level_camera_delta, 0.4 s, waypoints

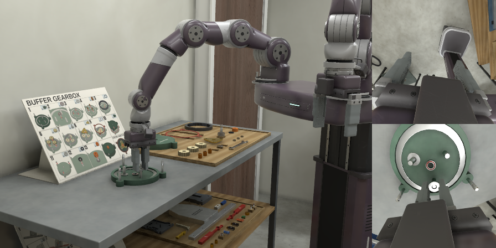R -145 434 1396, 0 100 0, 83 0 56, 23. L 351 209 1009, 0 100 0, -41 0 91, 94. Base. Camera 483, 0 20 98, 100 -1 0

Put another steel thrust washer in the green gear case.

R500503500500500500478 L500500500 B500500500
